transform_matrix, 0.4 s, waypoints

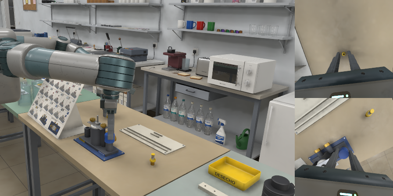R 396 -373 95, 0 0 -100, -62 -79 0, 41. L 643 10 22, 0 0 -100, 100 0 0, 32. Base. Camera -245 -1275 590, 66 70 -28, 74 -67 5
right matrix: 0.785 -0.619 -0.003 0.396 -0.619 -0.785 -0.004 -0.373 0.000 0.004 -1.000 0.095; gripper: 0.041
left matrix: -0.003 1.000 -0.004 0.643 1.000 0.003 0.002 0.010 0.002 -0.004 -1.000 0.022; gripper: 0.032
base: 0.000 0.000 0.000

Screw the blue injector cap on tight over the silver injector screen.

right matrix: 0.785 -0.619 0.000 0.396 -0.619 -0.785 -0.003 -0.373 0.002 0.002 -1.000 0.089; gripper: 0.034
left matrix: -0.001 1.000 -0.001 0.642 1.000 0.001 0.002 0.010 0.002 -0.001 -1.000 0.017
